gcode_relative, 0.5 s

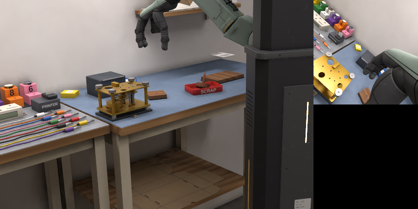R 350 308 236, 0 1 -100, 78 62 1, 81, tips 19 6 149, 31 106 150, 8 106 150, -13 49 79. Base. Camera -1268 537 510, 95 -14 -29, -15 -99 -4

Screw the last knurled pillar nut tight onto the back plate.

G91 G1 X3.7 Y-12.1 Z31.9 A-0.2 B0.2 C9.8 S115.2
M100 (thumb) -0.2 -15.5 -1.8
M100 (index) 0.2 15.3 -0.9
M100 (middle) 0.1 15.3 0.2
